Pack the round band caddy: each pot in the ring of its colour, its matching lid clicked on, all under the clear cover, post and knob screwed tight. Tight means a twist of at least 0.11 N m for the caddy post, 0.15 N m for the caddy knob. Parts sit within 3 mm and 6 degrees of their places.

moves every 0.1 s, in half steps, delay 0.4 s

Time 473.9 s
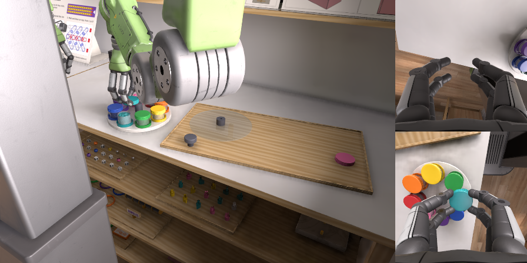C531 R445595448501600499455500411026t520479645i518521645m482520645r482479645e479551381 L382585482500600500595500470040t518528647i518472647m482472646r482528647e407543412

R503514498i503467484m503468484r503532484
Ri503467484m503468484r503532484
Ri503467484m503468484r503532484
Ri503467484m503467484r503533484
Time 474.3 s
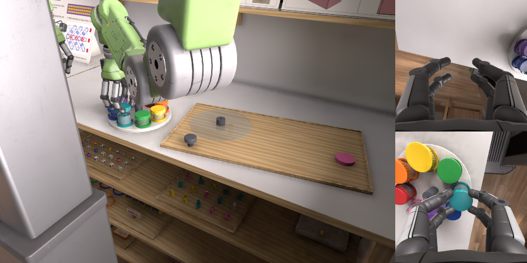C531 R442601449500600500457500410026t520479645i518521645m482520645r482479645e478553382 L382585482500600500595500470040t518528647i518472647m482472646r482528647e407543412

Ri503466484m503467484r503533484
Ri503466484m503467484r503533484
Ri503467484m503467484r503533484
Ri503467484m503467484r503533484
Ri503467484m503468484r503532484
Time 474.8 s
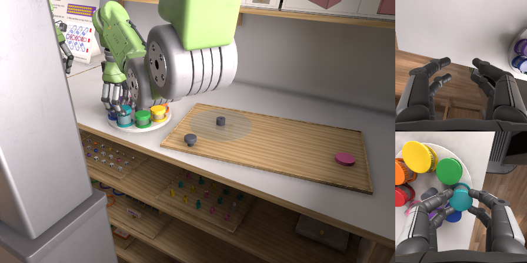C531 R442602449500600500457500410026t519479645i518521645m482520645r482479645e478554381 L382585482500600500595500470040t518528647i518472647m482472646r482528647e407543412

Ri503467484m503468484r503532484
Ri503467484m503468484r503532484
R502498496i503467484m503467484r503532484
Ri503467484m503467484r503532484
R500502497i503467484m503467484r503533484
R500508497i503467484m503467484r503532484
R500512497i504467484m504467484r504532484
R500516497i504467484m504467484r504532485
R500512497i504467484m504467484r504532485
